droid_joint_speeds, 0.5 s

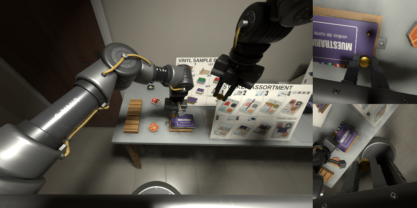R joints 138 32 -114 127 -69 34 -138, 410 -220 327, 0 0 -100, -64 -77 0, 21. L joints 96 -20 -121 63 -62 19 -9, 517 -98 52, 0 0 -100, 12 99 0, 21. Torso joints 775. Base. Head 0 50. Camera 127 -1 616, 64 0 -77, 0 -100 0

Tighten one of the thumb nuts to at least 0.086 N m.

[0.00, 0.00, 0.00, 0.00, 0.00, 0.00, 0.00, 1.00, -0.01, -0.01, 0.01, -0.02, -0.02, 0.00, -2.21, 1.00, -0.001, 0.000, 0.000, 0.000, 0.00, 0.00]
